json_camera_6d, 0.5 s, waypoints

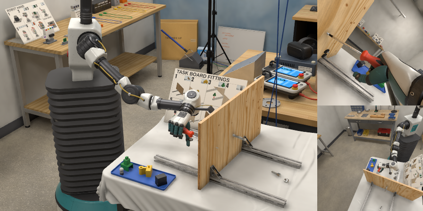R 84 160 1911, -21 98 4, -40 -5 -92, 0, tips 53 18 120, 18 27 90, 6 35 68, -9 34 62, -24 37 53. Base. Camera 1853, -3 -90 -44
{"arm": {"position": [0.084, 0.160, 1.911], "rotation": [0.893, 0.211, -0.397, -0.395, -0.051, -0.917], "gripper": 0.000, "thumb": [0.053, 0.018, 0.120], "index": [0.018, 0.027, 0.090], "middle": [0.006, 0.035, 0.068], "ring": [-0.009, 0.034, 0.062], "little": [-0.024, 0.037, 0.053]}, "base": [0.000, 0.000, 0.000]}

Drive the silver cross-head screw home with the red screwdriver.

{"arm": {"position": [0.095, 0.159, 1.926], "rotation": [0.852, 0.227, -0.472, -0.518, 0.227, -0.825], "gripper": 0.000, "thumb": [0.052, 0.018, 0.120], "index": [0.018, 0.026, 0.089], "middle": [0.006, 0.036, 0.065], "ring": [-0.007, 0.037, 0.056], "little": [-0.023, 0.038, 0.053]}, "base": [0.000, 0.000, 0.000]}
